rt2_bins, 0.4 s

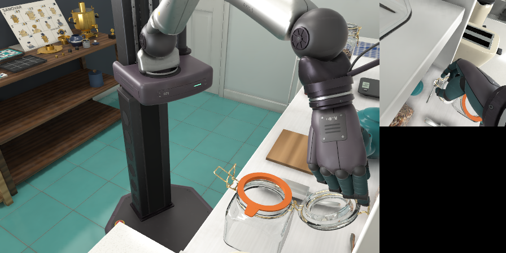R 787 -41 215, 24 47 -85, 56 -78 -28, 19, tips 15 23 124, 15 70 125, 6 44 74, -10 40 66, -21 39 60. Base. Camera 929 -455 543, -70 47 -54, 55 83 0

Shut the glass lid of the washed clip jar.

0 136 130 108 128 128 128 206 128 128 128 128 128 128 128 128 128 128 128 128 128 128 128 128 128 128
